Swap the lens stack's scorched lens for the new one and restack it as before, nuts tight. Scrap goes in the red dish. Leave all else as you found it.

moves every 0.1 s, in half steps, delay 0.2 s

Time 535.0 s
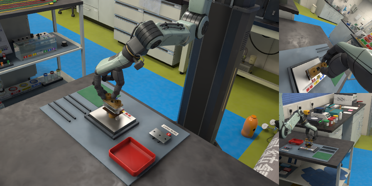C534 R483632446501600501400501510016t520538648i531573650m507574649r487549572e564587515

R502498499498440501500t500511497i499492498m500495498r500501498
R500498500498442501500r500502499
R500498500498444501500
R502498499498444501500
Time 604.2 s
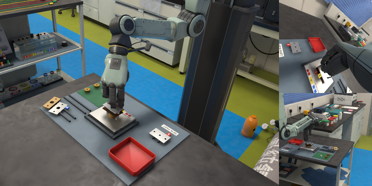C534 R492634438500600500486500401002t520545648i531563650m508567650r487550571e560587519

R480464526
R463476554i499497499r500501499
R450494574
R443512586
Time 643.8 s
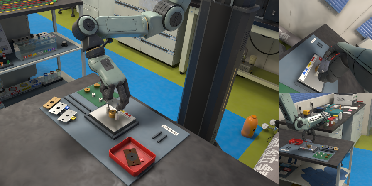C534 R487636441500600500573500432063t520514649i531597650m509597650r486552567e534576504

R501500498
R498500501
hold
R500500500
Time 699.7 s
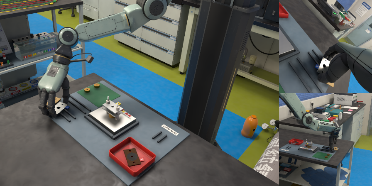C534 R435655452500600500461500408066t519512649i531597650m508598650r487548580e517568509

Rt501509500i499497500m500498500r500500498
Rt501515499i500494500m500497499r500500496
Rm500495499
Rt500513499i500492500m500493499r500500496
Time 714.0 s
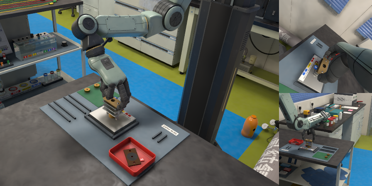C534 R487635441500600501573500432067t520512649i531598650m508598650r487552568e534576504

hold
hold
R500502500
hold
hold
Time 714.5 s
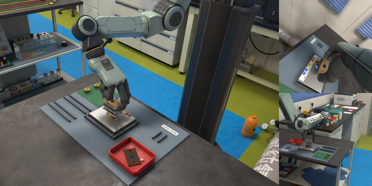C534 R487636441500600501573500432067t520512649i531598650m508598650r487552568e534576504

R502502499t500511499i499494500m500495499
Rt500504500i500498500m500498500
Rt501500500i500501500m500501500
R500500500t500499500
Ri500501500m500501500
R500498500i500501500m500501500
R500486500t500498500i500503500m500503500
R500476500t500495500i500506500m500506500r500499503
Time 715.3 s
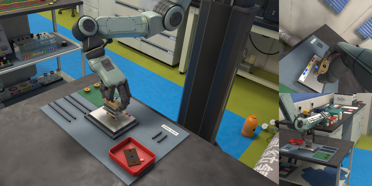C534 R488636441500600501573500432071t520510649i531599650m508599650r487552568e534576504

R500472500t500496500i500505500m500505500r500499506
R500476500t500499500r500499506
R500486500t500501500r500499506
Rr500498505
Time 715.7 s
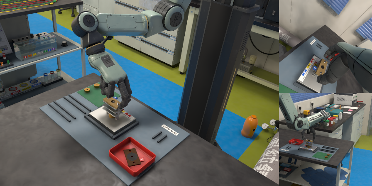C534 R488632441500600501573500432080t519506649i531605650m508605650r487551571e534576504

Rt500501500r500498504
Rr500499503
R499498502t500502500i500498500m500498500
R496490507500502500500t500505500i500494500m500495500
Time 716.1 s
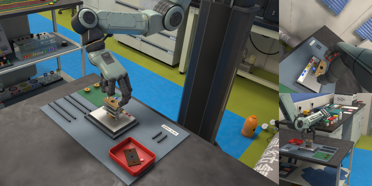C534 R488630441500600501573500432080t519507649i531605650m508605650r487549578e534576504

R488482518500504500500t500508500i500491500m500492500
R471482544500510500500t500510500i500490500m500490500
R453490569500514500500t500511500i500490500m500489500
R441502587500518500500t500510500i500489500m500489500
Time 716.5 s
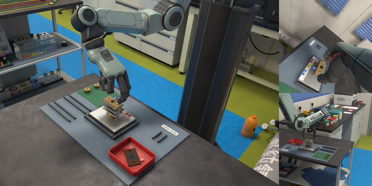C534 R486628443500600501572500431069t520511649i531599650m508600650r487548580e533576505

R435512595500522500500t500510500i500495500m500495500
R435522595500522500500t500507500i500495500m500495500
R435532593501520502500t500503500i500497500m500496500
R439544588501518502500t500499500i500499500m500499500
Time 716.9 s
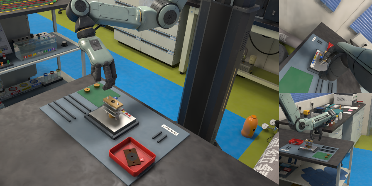C534 R476627458500600500564500423046t520523649i531588650m508588650r487548580e530577513

R446554582502518499500t500505499i500497500m500497499r500500499
R459562561502514501500t500501500i500499500m500499500r499500500
R471562539501508502500t500505499i500497499m500497499r500500499
R486550518501504502500t500499500i500501500m500501500r500500501
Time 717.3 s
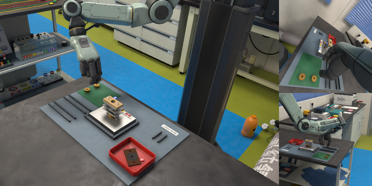C534 R462636478501600499551499414039t520527649i531585650m508585650r487548580e524575521

R495530505m500501500
R502514499
R502504499
hold
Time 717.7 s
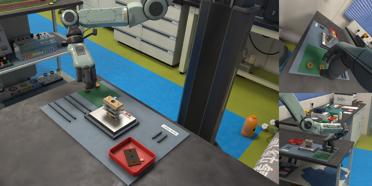C534 R457648486501600499546499411035t520529648i531583650m508584649r486548580e521573523

hold
R498516499t500501500i500499500m500499500
R498532499500502500500t500504500i500495500m500496500
R499528498
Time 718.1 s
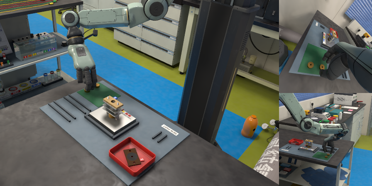C534 R457649486500600500546500411036t520529648i531584650m508584649r486548580e521573523

R499516498t500503500i500495500m500496500
Rt500503500i500495500m500496500
Rt500503500i500495500m500496500
Rt500503500i500495500m500496500
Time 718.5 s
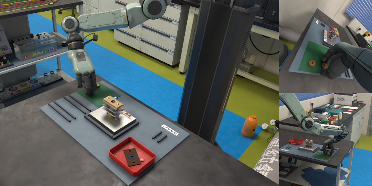C534 R456654486500600500545500411028t520533648i531579650m508580649r486548580e519572522

Rt500503500i500495500m500496500
Rt499503500i500495500m500496500
Rt499499500i500499500m500496500
Rt500502499i500499499m500500499r500500499
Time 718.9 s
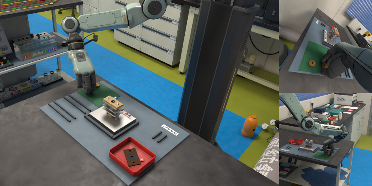C534 R456654486500600500545500411019t520535648i531573650m508575649r486548580e519572522

Rt501508498i499497499m500498499r500500497
Rt501510498i499496499m500498499r500500496
Rr500500496
Ri499495498m500496498r500500496
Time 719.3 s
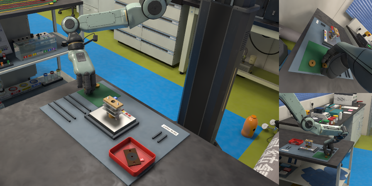C534 R456654486500600500545500411017t520536648i531571650m508573649r486548579e519572522

Rm500495498r500500497
R500492500t501508498r500501497
R500478500t501509498r500501497
R505458495500496500500r500501497
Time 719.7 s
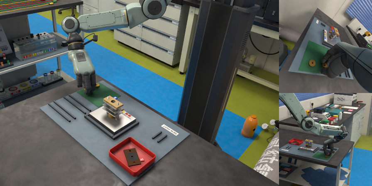C534 R456654486500600500545500411016t520537648i531571650m508573649r487548574e519572522

R512438484502492499500i499495499r500501497
R527430463502486499500t501510498r500501497
R541432445500478500500t501511497i499494498m500495498r500501498
R548442433499472498500t501512497r500501498
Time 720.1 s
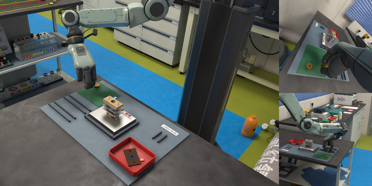C534 R457645484500600500548500412015t520537648i531571650m508573649r486550570e522574522

R552454425499470498500r500501499
R555462422499470498500
R557470422499468498500
R556476420499466498500
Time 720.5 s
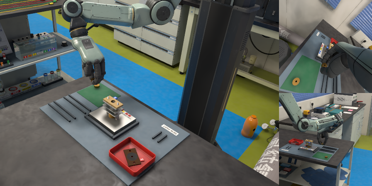C534 R467632470499600500564501423015t520538648i531571650m508573649r486551567e526575515

R556482420499468498500
R556488420499468498500
R554496425499470498500
R545504438500474500500
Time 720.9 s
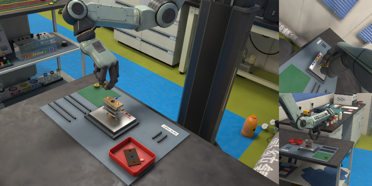C534 R480627453500600501581501441015t520538648i531571650m508573649r486552567e528574506

R537510452498480501500
R521514471498488499500
R507516490
R501510498
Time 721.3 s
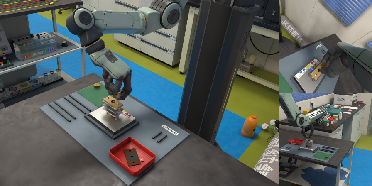C534 R491627439499600501591501459015t520538648i531571650m508573649r486552567e530572497

hold
hold
R500502500
R498506501502500499500
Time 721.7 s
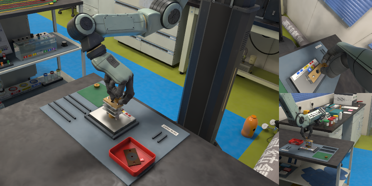C534 R492630437500600500592500461015t520538648i531571650m508573649r486552567e530572496

R498510501
R498510501
R501506502
hold
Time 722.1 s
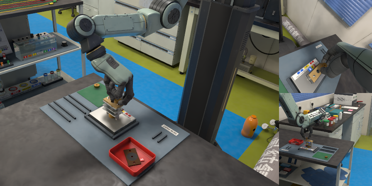C534 R492631437500600501592500461015t520538648i531571650m508573649r486552567e529571496

R500500500
hold
hold
R500504500
